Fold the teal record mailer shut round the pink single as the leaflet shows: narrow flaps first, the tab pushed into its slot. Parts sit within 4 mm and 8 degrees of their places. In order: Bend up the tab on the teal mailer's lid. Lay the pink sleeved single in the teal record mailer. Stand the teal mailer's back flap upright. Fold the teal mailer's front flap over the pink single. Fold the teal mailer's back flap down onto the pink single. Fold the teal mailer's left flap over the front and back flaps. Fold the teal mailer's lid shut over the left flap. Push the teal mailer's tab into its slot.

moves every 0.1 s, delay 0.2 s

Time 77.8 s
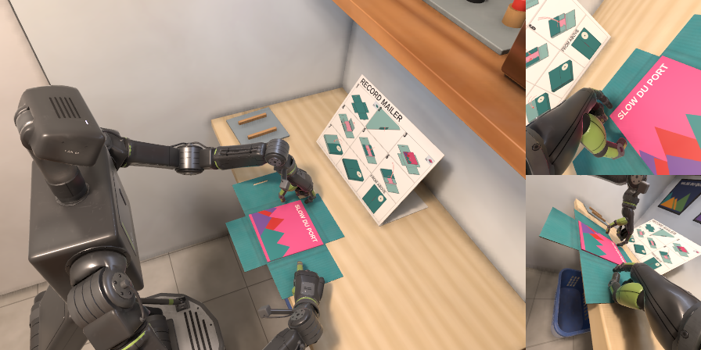C549 R525768377506593535516464592000t533578594i529612621m505540563r490538559l478537555e465729287 L523758450479598499402479494042t515493619i515413620m506457574r490460566l478461560e438728467

Ri500496501 L496499502
Ri500496502m500500501 L496499502
R498504501498500500500i500496502 L497499502
hold
Ri500495502m500500502
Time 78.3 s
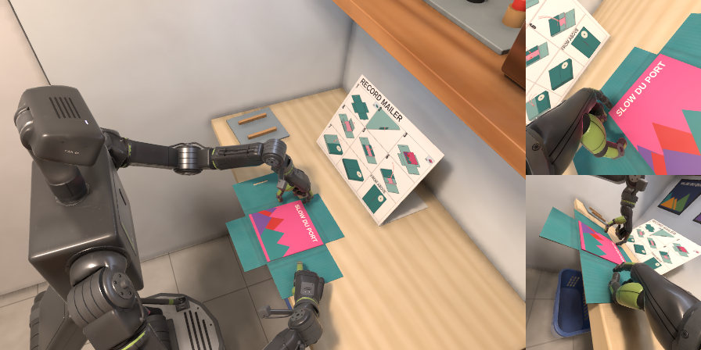C549 R525768377506593536516464592000t533578594i529612620m505540563r490538559l478537555e465729287 L521758450479598499402479494042t515493619i515413620m506457574r490460566l478461560e437729468

Ri500494502
hold
Ri500494502
Ri500494502
R499504500
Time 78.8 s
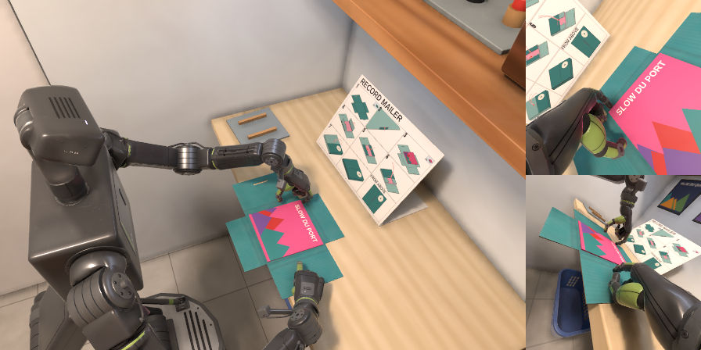C549 R525768377507593536516464592000t533578594i529611621m505540564r490538559l478537555e465729287 L521758450479598499402479494042t515493619i515413620m506457574r490460566l478461560e437729468

Ri500494502m500499502
Ri500493502
L497499501
Ri500493503 L496499501
R498504500 L496500501
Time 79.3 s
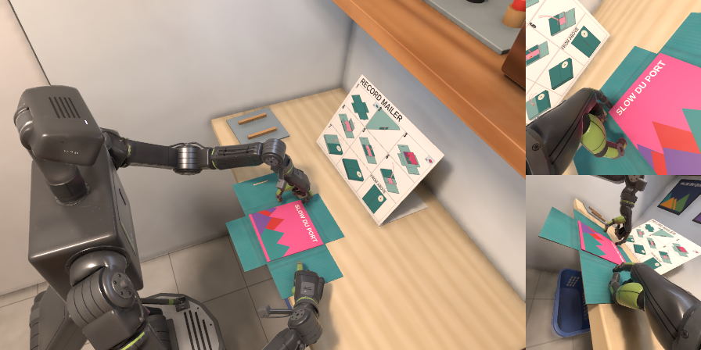C549 R525767377507593536516464592000t533578594i529611621m505540564r490538559l478537555e465729287 L521758450479598499402479494042t515493619i515413620m506457574r490460566l478461560e437729468

L497500501
Rm500501501
hold
Ri499493502
Li500501501
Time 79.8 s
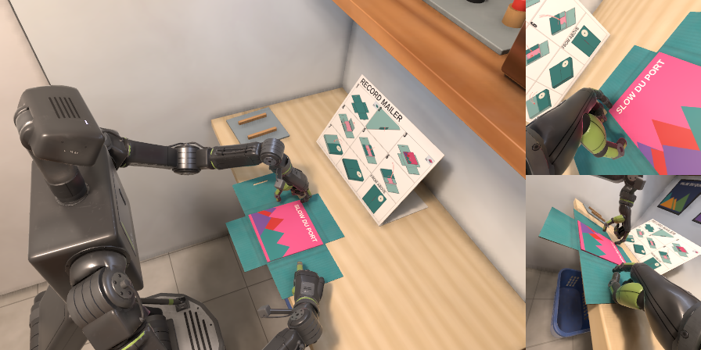C549 R525767377507593536516464592000t533578594i529611621m505540564r490538559l478537555e465729287 L520758451479598499402479494043t515493619i515413619m506457574r490460566l478461560e436730469

Ri499492502
L497500501i500502501
Ri499492503 Li500502500
L496501502
Rm500500501
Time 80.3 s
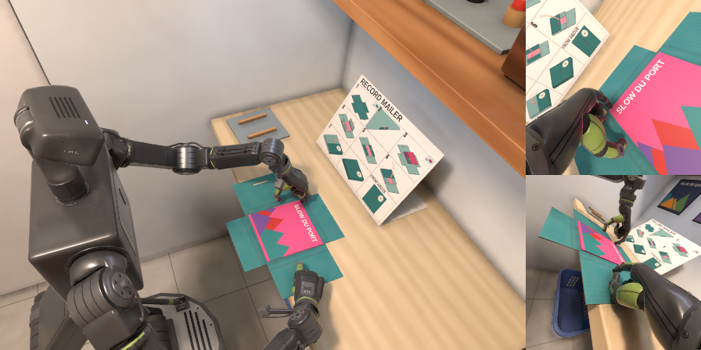C549 R525767377507593536516464592000t533578594i529610621m505540564r490538559l478537555e465729287 L520758451480598499402480494043t515493619i515413620m506457574r490460566l478461560e436730469

L497501501
Rm501500500
Ri499491503
Rm500499500
L499500501
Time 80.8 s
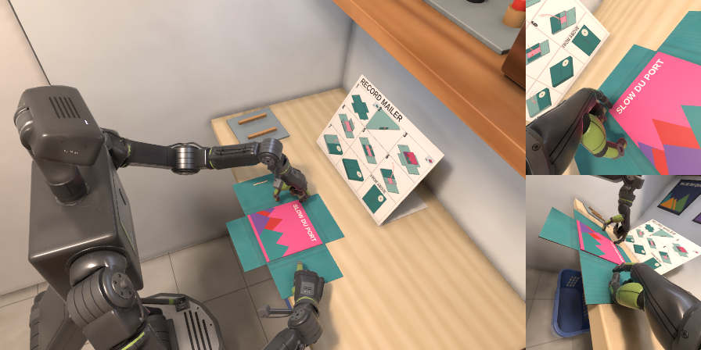C549 R525767377507593536516464592000t533578594i529610621m506540564r490538559l478537555e465729287 L519759451480598499402480494042t515493619i515413620m506457574r490460566l478461560e435730469

Rm499500500 L501498502
R498503501 L504492503
R499499502 L508481504500500499500
R499493503i500491503 L516476504500500496500i500499500
R499485502i500493502 L530481505501500490500
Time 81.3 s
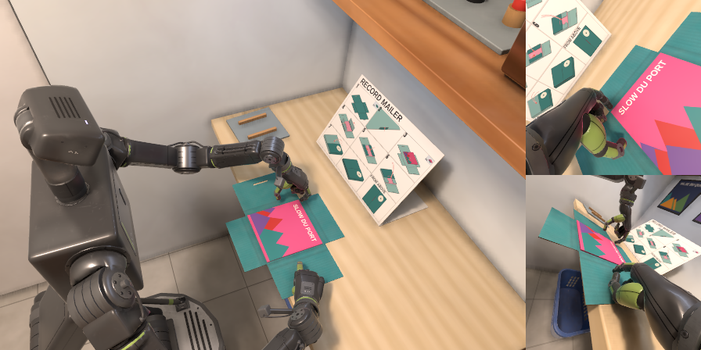C549 R525767377506593536516464592000t533578594i529609622m505540564r490538559l478537555e465729287 L520756452479598499402479494042t515493619i515415620m506457574r490460566l478461560e436729469

R491480503499499500500i500495501 L541490506501500485500
R473480509500497500500i500504499 L545496506501500482500
R456485515500495500500i500508498 L539498505502501483500
R448490517499493500500 L520499503501500490500
R446493518500493500500i500504498 L505499502
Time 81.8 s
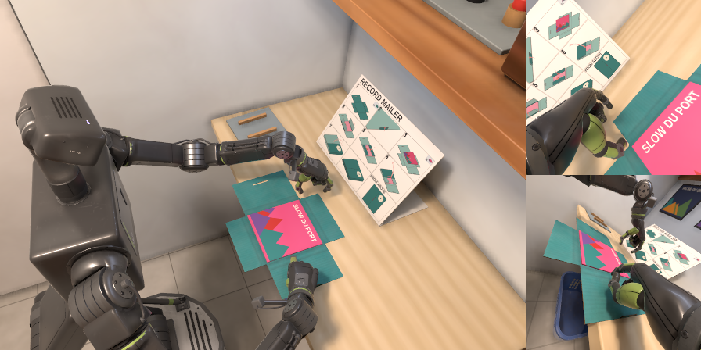C549 R518760380505594535514465593000t533578594i528604623m505540564r490538559l478537555e466726285 L540750454501600500400501494042t515493619i515414620m506457574r490460566l478461560e442724466

R446494518500493500500
R454495515500494500500
R474496509
hold
hold
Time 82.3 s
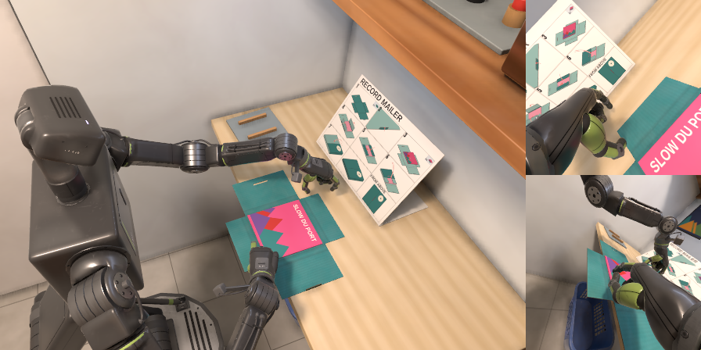C549 R492757389502594534503466594000t533578594i529610621m505540564r490538559l478537555e463726282 L544750455507600500400507494042t515493619i515414620m506457574r490460566l478461560e443723465

hold
R499499500
hold
R498499501 L498498500
hold
hold
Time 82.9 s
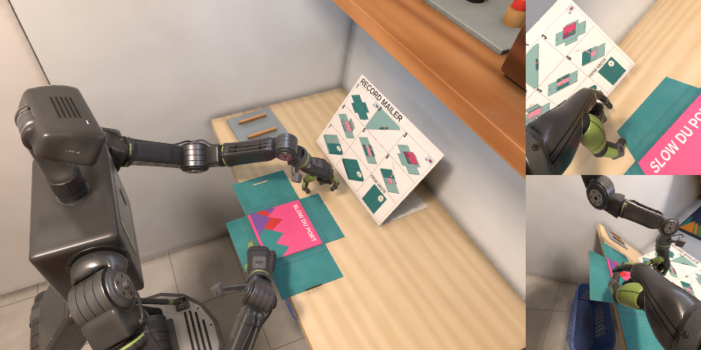C549 R492757389501594534503466594000t533578594i529610621m505540564r490538559l478537555e462727282 L544750455507600500400507494042t515493619i515414620m506457574r490460566l478461560e443723465

hold
Lt502499500i500498500m500500501
Lt525487502i501488500m499500512r500501504
Lt548466494i504468495m498480541r499495528l500501509
Lt554444478i508454484m497430548r495459553l494484537
Lt532432463i508463483m499398519r493406535l484444541
Lt497434460i508476483m500415491r494402503l479421517
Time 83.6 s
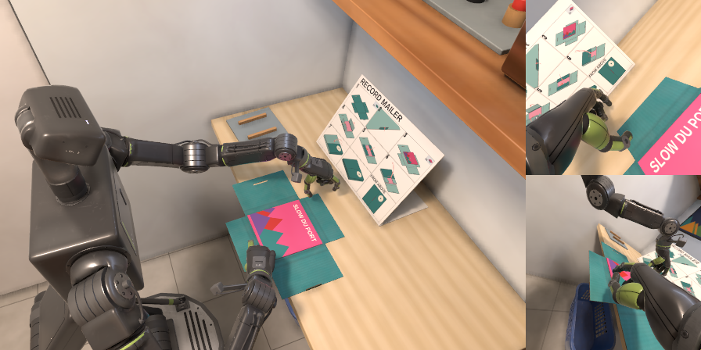C549 R492757390501594534503466594000t533578594i529610621m505540564r490538559l478537555e462727282 L544750454507600500400507494038t540481621i516400620m505456590r490461574l479462562e443723465

Lt483456472i505489490r498440483l485436493
Lt485480488i502495495r500484489l495468483
Lt493496499i500511508m500505503r500501500l499490492
Lt500502503i498536515m500527512r501516509l501503502
Lt501504505i497550507m501550509r503538510l505523511
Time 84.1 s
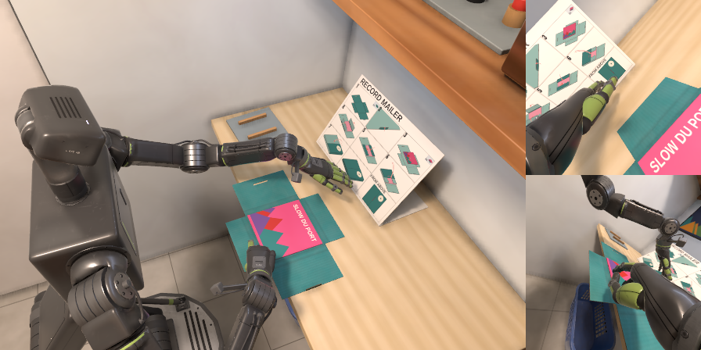C549 R492757390501594534503466594000t533578594i529610621m505540564r490538559l478537555e462727282 L544750454507600500400507494028t561398574i527358598m504352608r483361604l459383591e443723465

Lt503505504i498545497m501553498r503549503l508541508
Lt504504502i499525494m500534493r502540495l507541497
Li500510497m500513495r501523491l504527493
Lt502502501i500504498m500504497
Ll501504498
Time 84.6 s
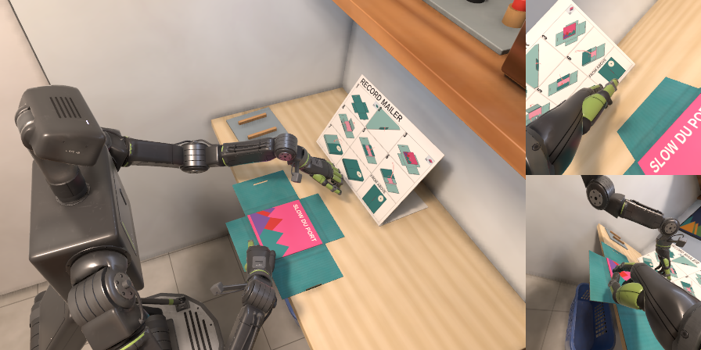C549 R492757390501594534503466594000t533578594i529610621m505540564r490538559l478537555e462727282 L544750454507600500400507494000t562403579i524416607m505412614r486412611l466420597e443723465

Lt507504498
Lt505502495
Lt505502495
Lt505503495
Lt506504497
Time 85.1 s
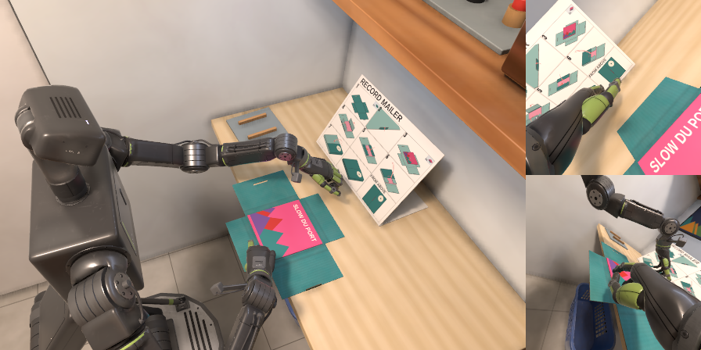C549 R492757390501594534503466594000t533578594i529610621m505540564r490538559l478537555e462727282 L544750454507600500400507494000t569406577i523420605m505416611r487422605l468431591e443723465

Lt508506497
Lt509507498
Lt510507497
Lt511508497
Lt510508496
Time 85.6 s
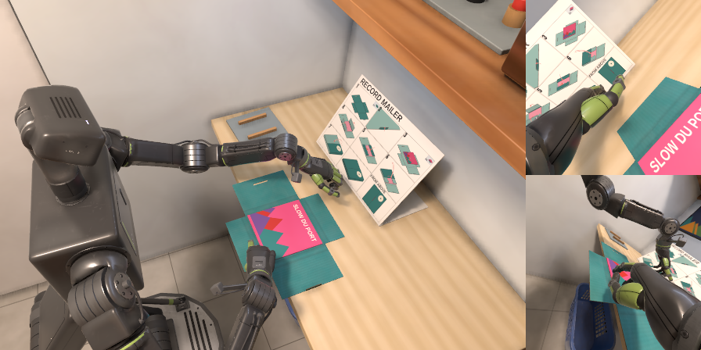C549 R492757390501594534503466594000t533578594i529610621m505540564r490538559l478537555e462727282 L544750454507600500400507494000t579414571i523420605m505416611r487422605l468431591e443723465

Lt509508496
Lt509508496
Lt509508496
R496504500 L499502500500500501500t508508496
R490518498 L498510500500499505500t506507496
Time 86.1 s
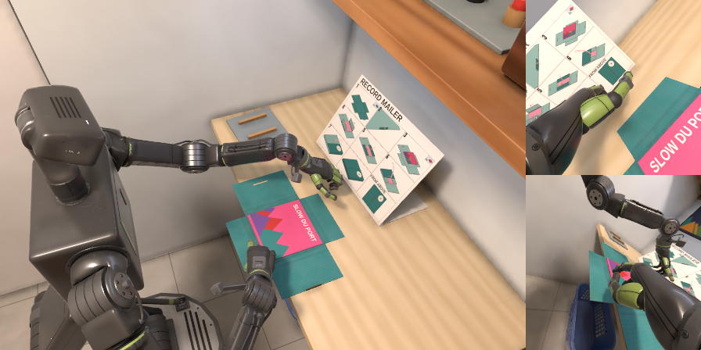C549 R492757390501594534503466594000t533578594i529610621m505540564r490538559l478537555e462727282 L544750454507600500400507494000t592424566i523420605m505416611r487422605l468431591e443723465

R487526497 L498516500499497509500t506508496
R491522498 L498517499499497509500t506508496
R496514500 L498515499499498507500t505508497
R498510500 L498512500t505508497
R499507501 L498508500t505508496
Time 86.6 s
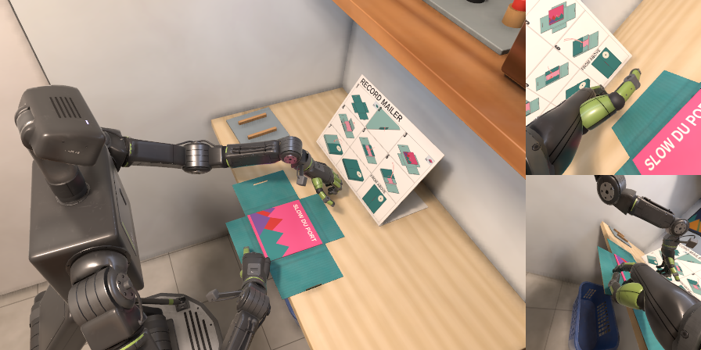C549 R488765389501594534503466594000t533578594i529610621m505540564r490538559l478537555e459729281 L543756454496600499400496491003t603436561i523420605m505416611r487422605l468431591e446721462

R499506501 L497507500t505508496
R499505500 L497505500t504509496
R499503500i500499501 L498503501t504508497
Lt502505498
hold
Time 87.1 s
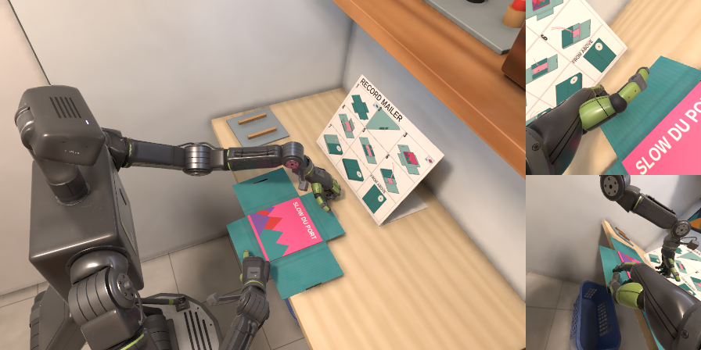C549 R488770389501594535503465594000t533578594i528610621m505540564r490538559l478537555e458730282 L543761454493600499401493490015t611448555i523420605m505416611r487422605l468431591e446722461

hold
Ri501499500
L497499500
L493499498
L490499497
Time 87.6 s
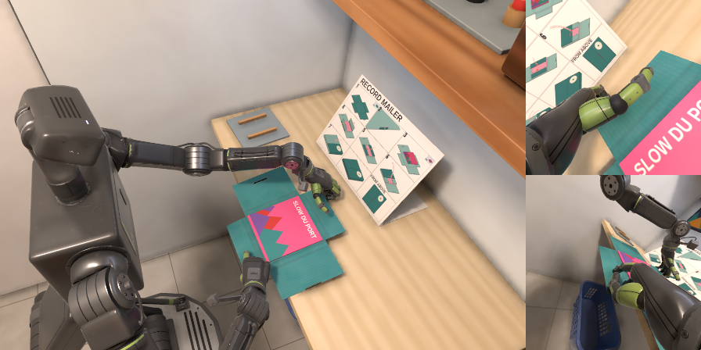C549 R488770389501594535503465594000t533578594i529610621m505540564r490538559l478537555e457731282 L543762454493600499401493490020t613453553i523420605m505416611r487422605l468431591e446722461

L489498497
L489498497e494505506
L489499497e494504506
R499498501 L491499497
R499495501i500498501 L494499498
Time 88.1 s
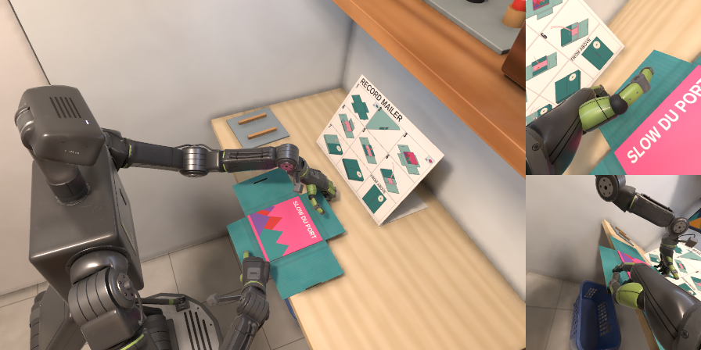C549 R488770389501594535503465594000t533578594i529610621m505540564r490538559l478537555e457731282 L538762453494600499401493490020t613453553i523420605m505416611r487422605l468431591e443725463

R500492501 L497499500
R503489501i499499501
R509486502i499501500
R521481504
R532481506i500501499
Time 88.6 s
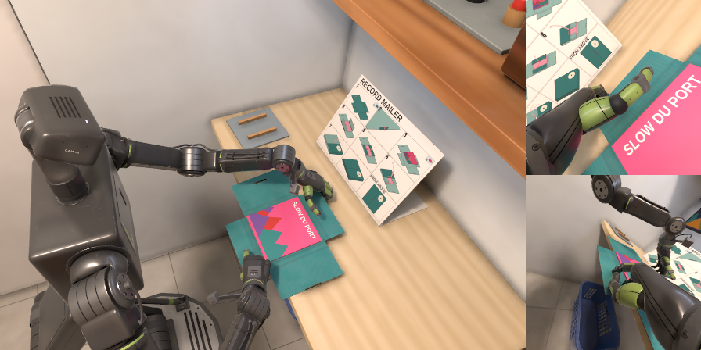C549 R489768389501594534503466594000t533578594i529608622m505540564r490538559l478537555e458730282 L536762452493600499401493490020t613453553i523419605m505416611r487422605l468431591e441727464

R541486508
R547493509
R548495509
R545497509
R537502507
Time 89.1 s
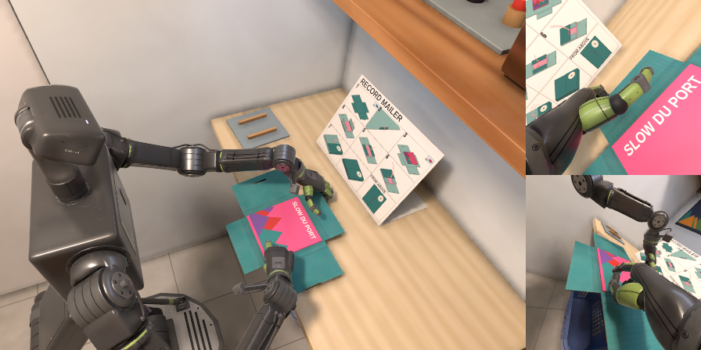C549 R507761392501594534503466594000t533578594i529610621m505540564r490538559l478537555e468729290 L536762452493600499401493490020t613453553i523420605m505416611r487422605l468431591e441727464

R525508505
R511511502
R502511501
R498510500
R498509500
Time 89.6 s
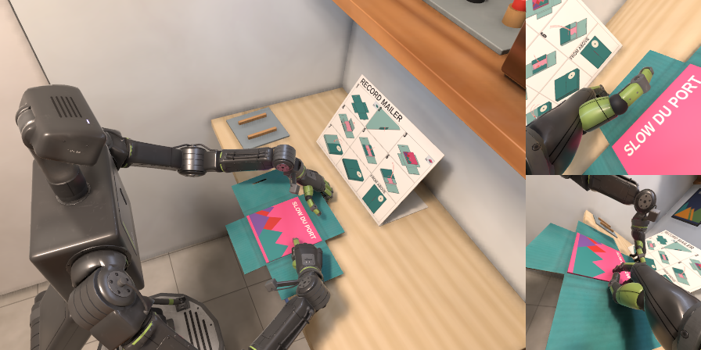C549 R525763394501594535503465594000t533578594i529610621m505540564r490538559l478537555e474730302 L536762452493600499401493490020t613453553i523420605m505416611r487422605l468431591e441727464

R498509500
R498509501i500497501
hold
R498505500i500496502
hold
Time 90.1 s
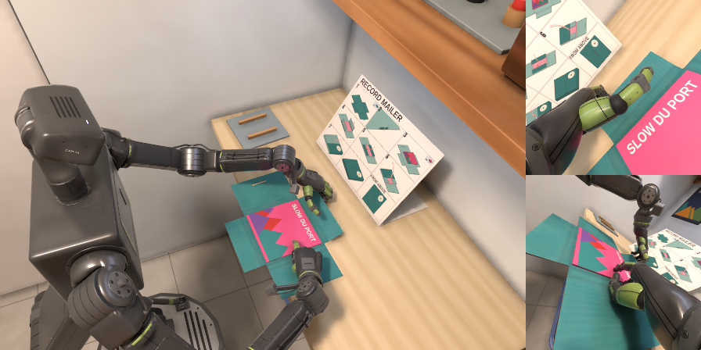C549 R525767394501593536503464593000t533578594i529614620m505540564r490538559l478537555e473732302 L536762452493600499401493490020t613453553i523419605m505416611r487422605l468431591e441727464

hold
Ri500494503 L497497501500500498500
Ri500493503 L494494501501501496500
Ri500492504 L490489500501502494500
Ri499491504 L488484498501502492500
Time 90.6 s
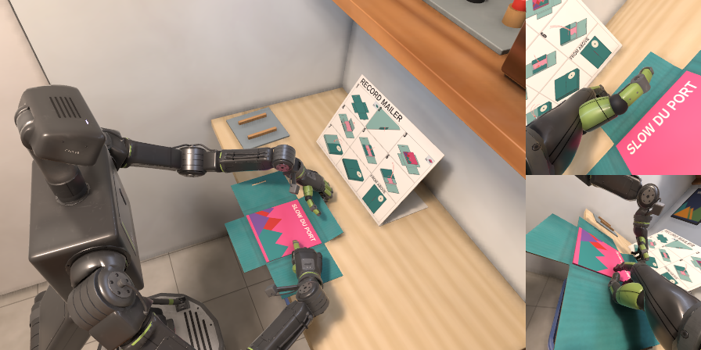C549 R525767394501593537503463593000t533578594i529615619m505540564r490538559l478537555e473732302 L536762452494600499401494490020t613453553i523419605m505416611r487422605l468431591e441727464

Ri499491504 L486484497500502491500
Ri499489504 L485486495500502492500
Ri499489504 L484489495500502492500
Ri498488504 L482491495501503492500
L480495494501503492500
